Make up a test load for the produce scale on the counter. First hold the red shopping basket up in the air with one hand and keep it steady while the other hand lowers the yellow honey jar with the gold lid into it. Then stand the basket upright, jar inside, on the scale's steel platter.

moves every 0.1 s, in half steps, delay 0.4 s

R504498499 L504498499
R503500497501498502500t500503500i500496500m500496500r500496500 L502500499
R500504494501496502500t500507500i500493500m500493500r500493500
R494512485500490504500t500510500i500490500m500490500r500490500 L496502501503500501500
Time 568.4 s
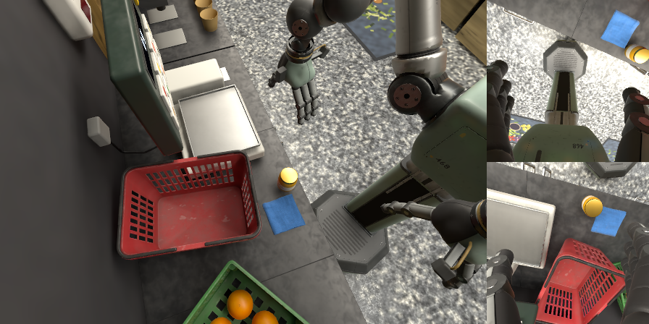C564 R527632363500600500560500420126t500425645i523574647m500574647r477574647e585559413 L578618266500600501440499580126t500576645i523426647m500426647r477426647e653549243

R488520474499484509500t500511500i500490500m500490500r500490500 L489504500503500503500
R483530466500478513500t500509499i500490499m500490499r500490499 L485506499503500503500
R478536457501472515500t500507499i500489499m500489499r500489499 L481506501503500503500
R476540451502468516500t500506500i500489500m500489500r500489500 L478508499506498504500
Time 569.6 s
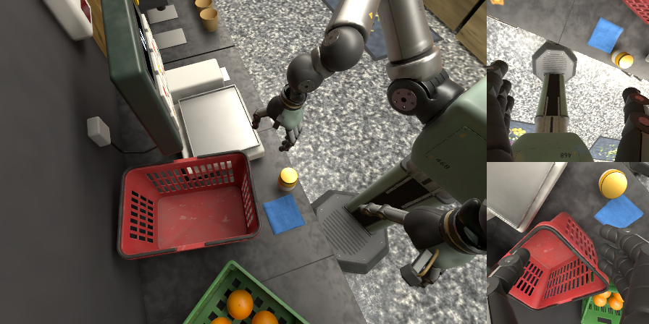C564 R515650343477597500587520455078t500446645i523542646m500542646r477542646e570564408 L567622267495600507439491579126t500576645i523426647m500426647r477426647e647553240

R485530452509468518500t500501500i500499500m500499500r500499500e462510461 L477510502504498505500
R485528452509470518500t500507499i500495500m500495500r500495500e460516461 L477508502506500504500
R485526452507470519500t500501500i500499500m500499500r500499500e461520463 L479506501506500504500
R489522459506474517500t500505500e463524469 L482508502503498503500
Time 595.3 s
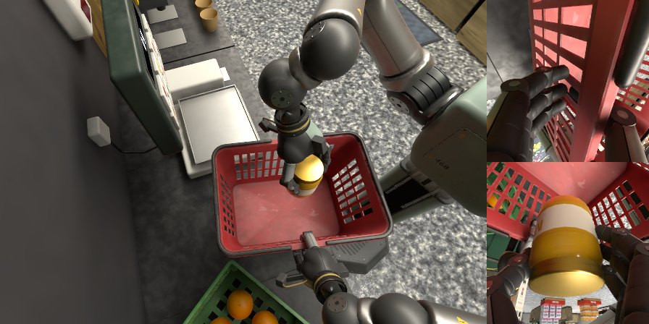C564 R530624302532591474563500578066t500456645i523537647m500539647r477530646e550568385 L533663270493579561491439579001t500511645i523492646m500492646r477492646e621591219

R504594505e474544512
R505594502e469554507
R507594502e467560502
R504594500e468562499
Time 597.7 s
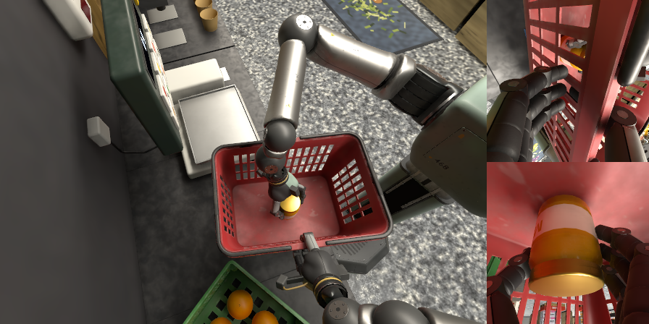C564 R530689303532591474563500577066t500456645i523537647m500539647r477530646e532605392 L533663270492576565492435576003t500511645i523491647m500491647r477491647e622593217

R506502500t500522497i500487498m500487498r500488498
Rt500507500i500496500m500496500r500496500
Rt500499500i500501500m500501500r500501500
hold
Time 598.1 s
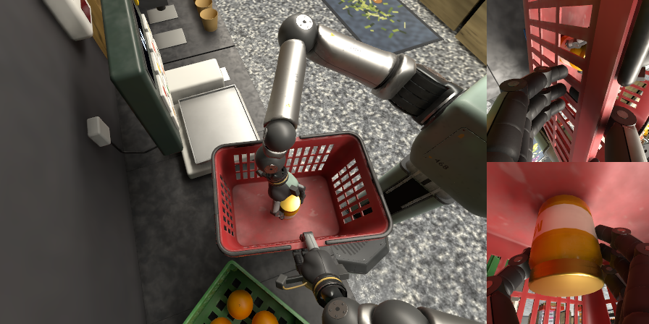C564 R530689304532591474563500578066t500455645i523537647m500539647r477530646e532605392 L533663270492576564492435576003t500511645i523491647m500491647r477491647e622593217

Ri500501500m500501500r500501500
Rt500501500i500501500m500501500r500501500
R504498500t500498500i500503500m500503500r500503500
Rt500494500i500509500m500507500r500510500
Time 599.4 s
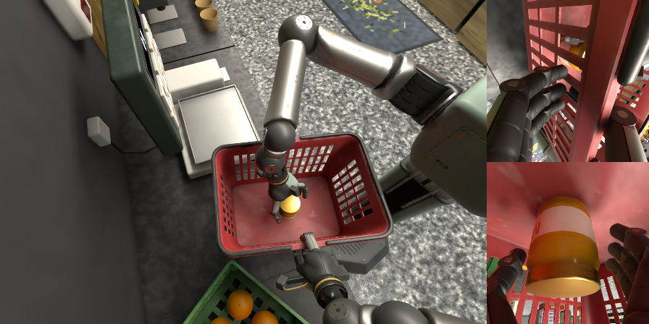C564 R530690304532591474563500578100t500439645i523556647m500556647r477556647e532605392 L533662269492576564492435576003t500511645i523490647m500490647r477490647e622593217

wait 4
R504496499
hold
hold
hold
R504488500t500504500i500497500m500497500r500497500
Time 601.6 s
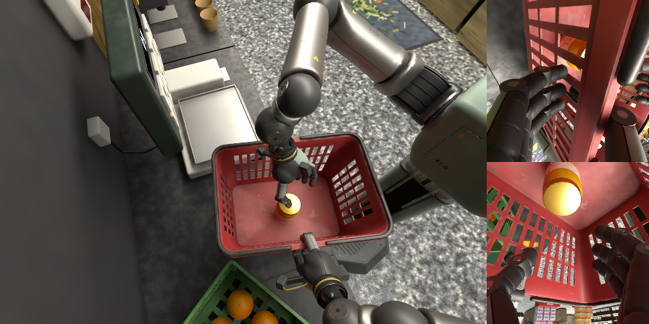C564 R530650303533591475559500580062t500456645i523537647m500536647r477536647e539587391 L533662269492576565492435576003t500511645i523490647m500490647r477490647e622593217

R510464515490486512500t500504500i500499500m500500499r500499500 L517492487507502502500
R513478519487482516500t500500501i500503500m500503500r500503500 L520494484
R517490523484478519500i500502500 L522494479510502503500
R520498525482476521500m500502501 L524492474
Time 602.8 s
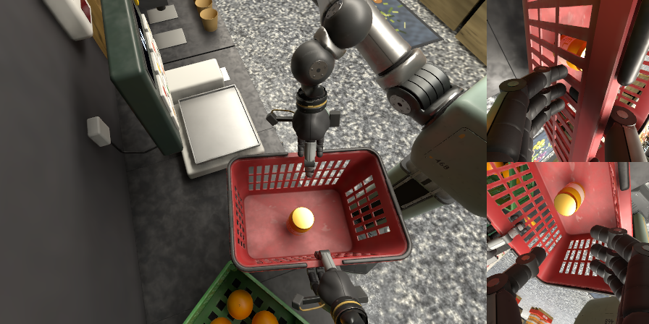C564 R536633316513590458519539590052t500464645i523534647m500534647r477534646e551587412 L542664259494577564495436577003t500511645i523490647m500490647r477490647e628591212

R518508515493490511500e501540515 L513494489
R512504508496494506500 L508494493
R508500504499498503500
L506492498
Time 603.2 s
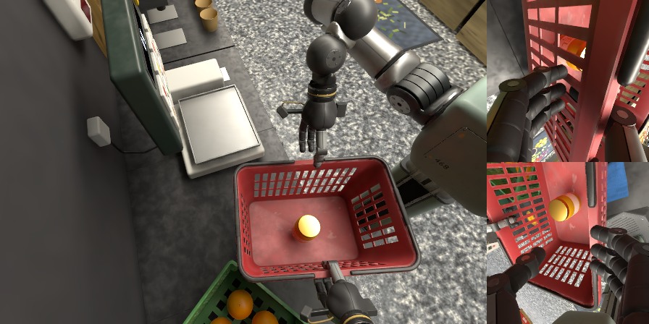C564 R541637322505586449500551586052t500464645i523534647m500534647r477534646e552605423 L546665254495577564496436577003t500511645i523490647m500490647r477490647e632590209

hold
hold
R506506500t500502500i500498500m500498500r500499500
R506518500t500506500i500495500m500495500r500495500
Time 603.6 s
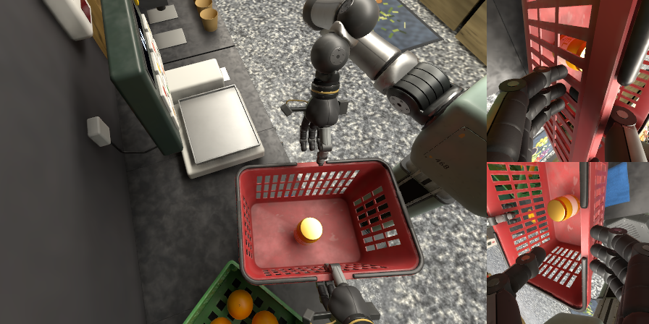C564 R542638324503585447495553584052t500464645i523534647m500534647r477534646e552611426 L547666252495577564496436577003t500511645i523490647m500490647r477490647e633590208

R506538498499500498500m500495500
R507556495t500506499i500495500m500495500r500495500
R507572491t500506499i500495500m500495500r500495500
R506582487t500506500i500495500m500494500r500495500
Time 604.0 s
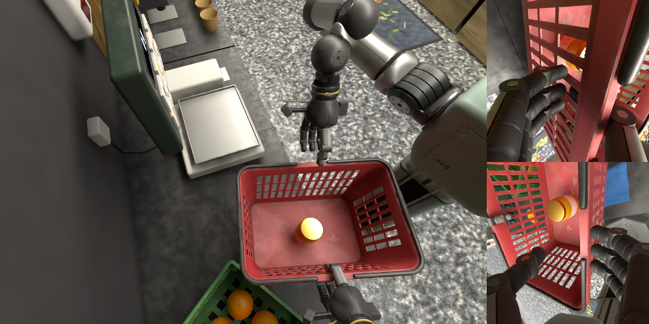C564 R542639324503585447495553585051t500465645i523533647m500534647r477533646e552611426 L547666252495577564496436577003t500511645i523490647m500490647r477490647e633590208

R507576485t500505500i500495500m500494500r500495500
R508562486t500505500i500495500m500494500r500496500
R507542489t500505500i500495500m500494500r500496500
R504524494t500505500i500495500m500494500r500496500
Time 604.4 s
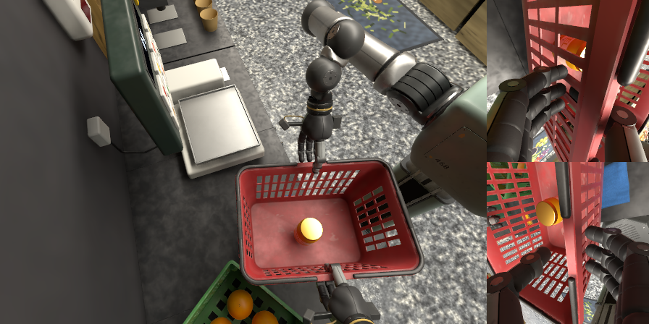C564 R543653322504585447495553584039t500472645i523527647m500528647r477527646e553618428 L547666253495577564496436577003t500511645i523490647m500490647r477490647e633590208

R504508499t500505500i500495500m500494500r500496500
Rt500505500i500495500m500494500r500496500
Rt500505500i500495500m500494500r500496500
Rt500505500i500495500m500494500r500496500
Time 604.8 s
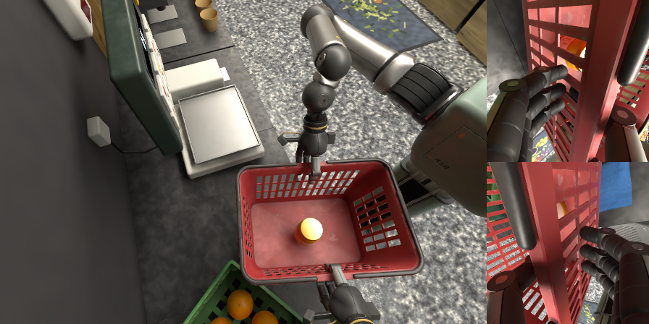C564 R543666319504585447495553584026t500477645i523522647m500521647r477523646e553622428 L547666252495577564496436577003t500511645i523490647m500490647r477490647e633590208

Rt500505500i500495500m500494500r500496500
Rt500505500i500495500m500494500r500496500
Rt500505500i500495500m500494499r500496500
Rt500505500i500495500m500499499r500496500
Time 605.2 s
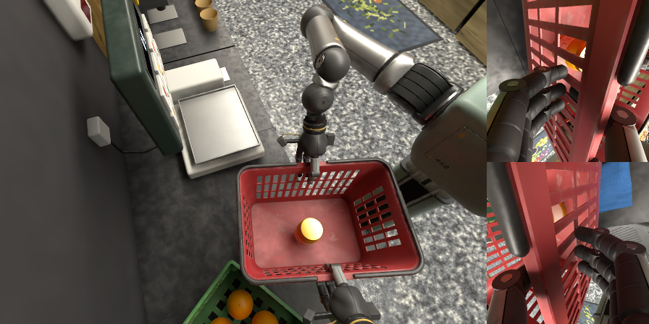C564 R543666319504585447495553584014t500482645i523516647m500514647r477518646e553622428 L547666252495577564496436577003t500511645i523490647m500490647r477490647e633590208

Rt500505500i500495500m500500499r500496500
Rt500501500i500499500r500496500 L504492500511502502500
Rt500499500r500495501
Rr500495500
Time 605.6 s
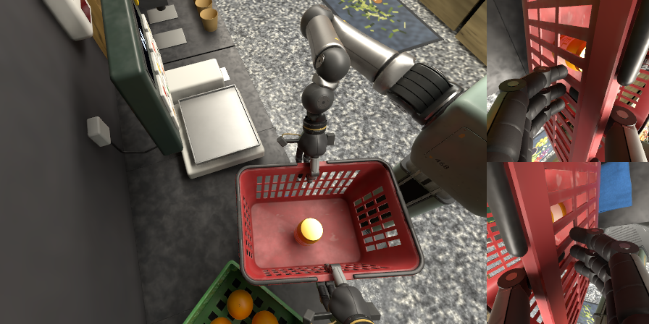C564 R543666319504585447495553584004t500488645i523511647m500510647r477514646e553622428 L547666252495577564496436577003t500511645i523490647m500490647r477490647e633590208

Rt500505498i500496498m500497499r500498499
Rt500515493i500491496m500493497r500494496
R506498498498500501500t500524487i500486494m500488495r500489494
R506498500494500500500t500525485i500485493m500487494r500487493
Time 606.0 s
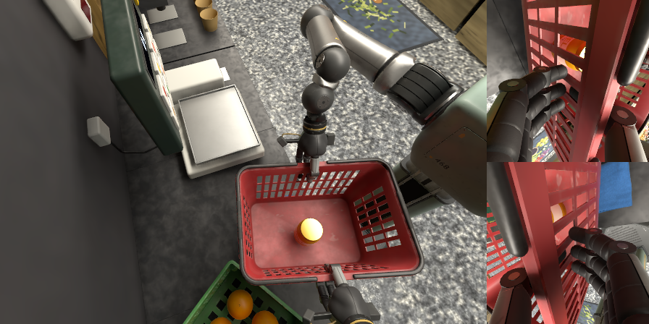C564 R543666319504585447495553584005t500488645i523510647m500511647r477510647e553622428 L547666252495577564497436577003t500511645i523490647m500490647r477490647e633590208

R504496500491498499500t500523486r500487494
R504494500487498500500
R504492500485500499500
R504492500485500499500
R504492500487500500500
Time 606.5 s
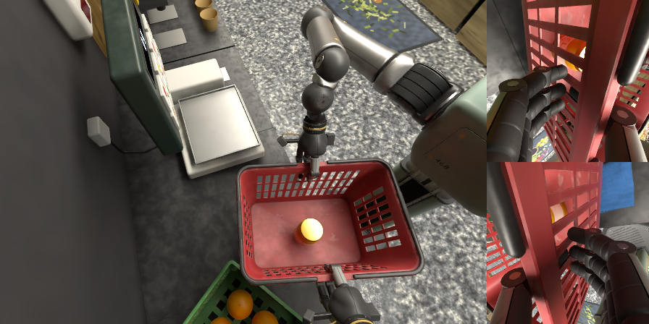C564 R543667319504583445495555583000t500491644i523509646m500509646r477509646e554623429 L547666252495577564497436577003t500511645i523490647m500490647r477490647e633590208

R504492499487500500500
hold
hold
hold
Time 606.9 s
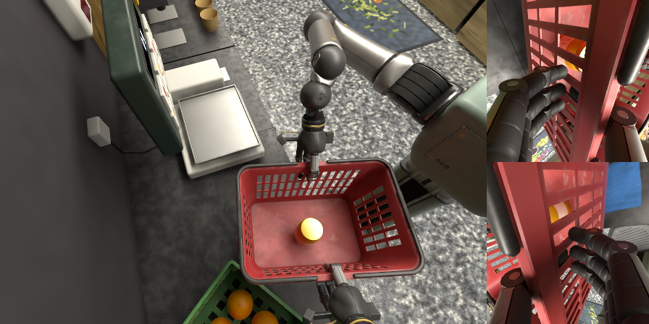C564 R543666320504580440496560580001t500491644i523510646m500510646r477510646e557628432 L547665253495577564497436577003t500511645i523490647m500490647r477491647e633590208

L505498502500500500500t500487494i500509497m500509497r500508497
Lt500501500i500501500m500501500r500501500
R505492502 L504494500i500499500m500499500r500499500
R506492500 L506494498t500501500i500498500m500498500r500498500
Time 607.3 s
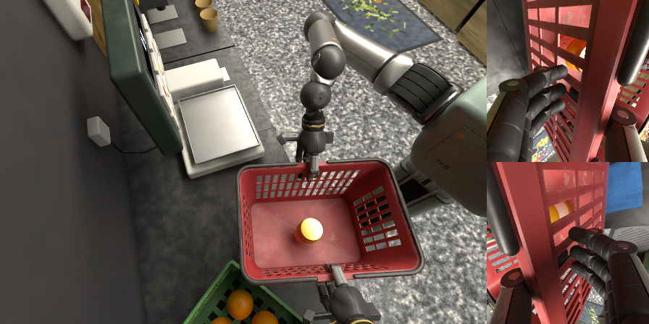C564 R543666319504580440496561579001t500491644i523510646m500510646r477510646e557629432 L547665252495577564497436577003t500511645i523490647m500490647r477491647e633590208

hold
L506496498t500500499i500499500m500499500r500498500
L506492498t500504499i500495500m500495500r500495500
L506484498t500509499i500491499m500491499r500491499
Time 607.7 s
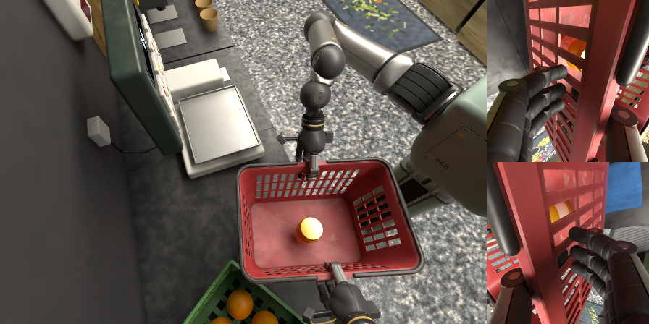C564 R543666320504579439496561579001t500491644i523510646m500510646r477510646e557629432 L547665253495578562497438578006t500514645i523489647m500490647r477490647e632589209

L506464493t500513499i500489499m500488499r500489499
Rt500523487i500483493m500485494r500486495 L507444489t500513500i500489500m500488500r500489500
L505422485t500512500i500489500m500489500r500489500
L505412485499500498500t500511500i500489500m500489500r500489500
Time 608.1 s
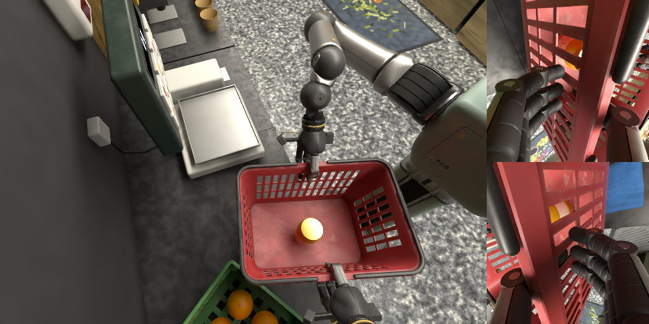C564 R543666319504579439496561579002t500491644i523510647m500510646r477510646e557629432 L547664252495577564497436577012t500515645i523486647m500486647r477486647e633589209

L505418490t500511500i500488500m500489500r500488500
L504432494t500510500i500489500m500489500r500489500
L506454498m500493500
L506470498
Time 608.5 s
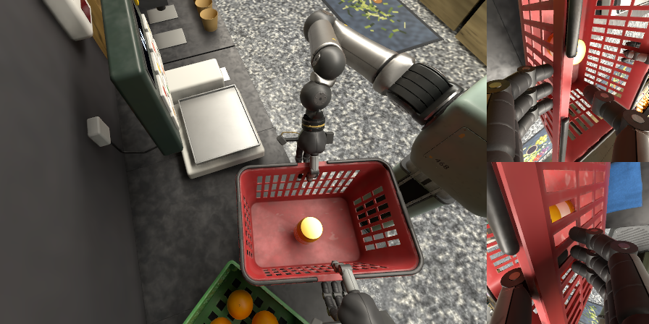C564 R543666319504580440496560580002t500491644i523511647m500511646r477511646e557629432 L547650250495577564497436577038t500529645i523473646m500473646r477474646e635584210

hold
L506494498
hold
L504498500
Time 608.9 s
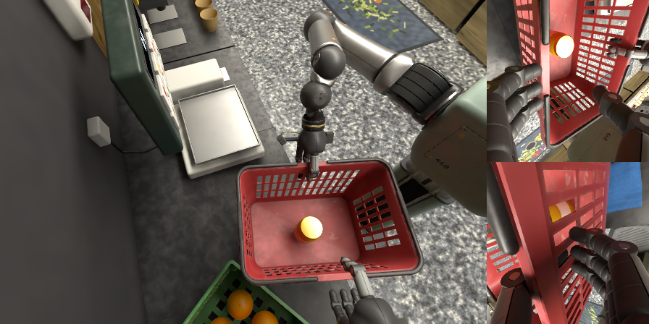C564 R543666320504580440495560580002t500491644i523511647m500511646r477511646e557629432 L547638249496577563496436577059t500539645i523462646m500462646r477462646e637578214

hold
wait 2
L506500498
hold
L506498500
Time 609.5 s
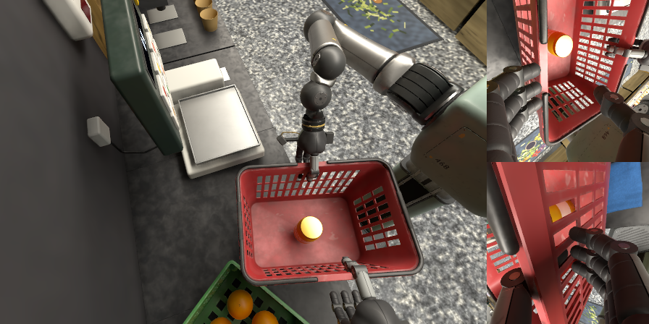C564 R543666319504580440495560580002t500491644i523511647m500511646r477511646e557629432 L547637248496577564496436577061t500540645i523461646m500462646r477461646e637577214

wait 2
R503490509
R499490520487504499500e528552517
R494488536487510499500i500482492m500484493r500486495e544562526
R492480554487516500500e559562534
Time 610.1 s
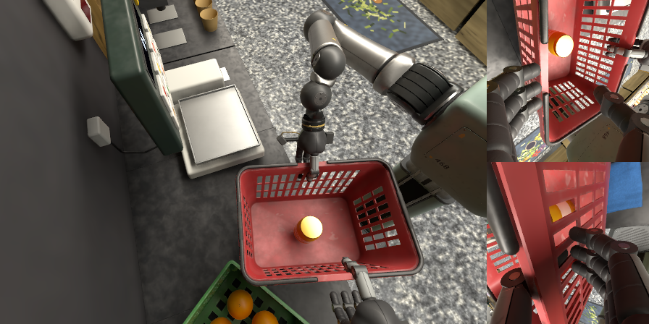C564 R543666319504580440495560580002t500491644i523511647m500511646r477511646e557629432 L547637248496577564496436577061t500540645i523461646m500462646r477461646e637577214

R488482577487520500500e579562541
R484484589487524500500e596556546
R485484597487528500500e606546544
R488482600487528500500e613530541
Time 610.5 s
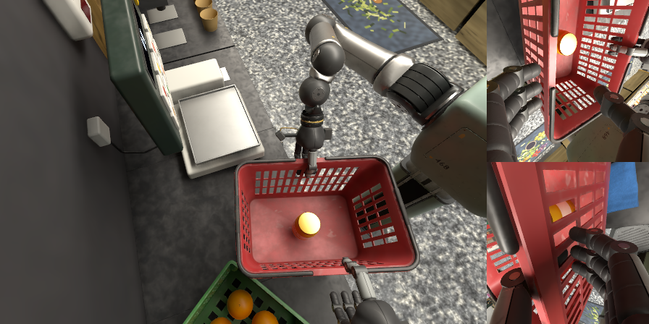C564 R541666323502579439498561579002t500491644i523511647m500510646r477511646e560634434 L547637248496577564496436577061t500540645i523461646m500462646r477461646e637577214

R496480604490530502500e623514540
R501480602490532502500e632502534
R503478601490534502500e640490527
R503476599491534503500e638478517
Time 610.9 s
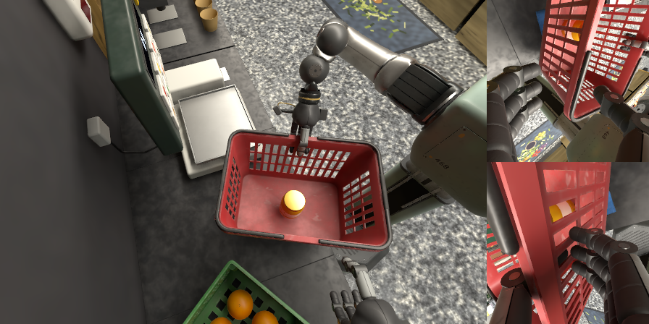C564 R537664342491578438512563577002t500491644i523511647m500511646r477511646e576642442 L547637248496577564496436577061t500540645i523461646m500462646r477461646e637577214

R500474598491534505500e637464507
R494476594489534506500e617470499
R481478588489536506500e580488496
R470480579491536505500e545508494 Le494502502
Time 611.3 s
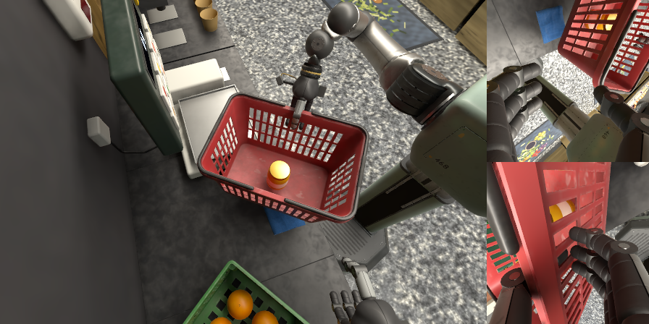C564 R535661365477578442531563572002t500491644i523511647m500511646r477511647e600640450 L547637248496577564496436577061t500540645i523461646m500462646r477461646e637577214

R464484575492536507500e532508495
R460486570492536507500e537492495 Le494500502
R455490568493536509500e525488497
R451494565493536509500
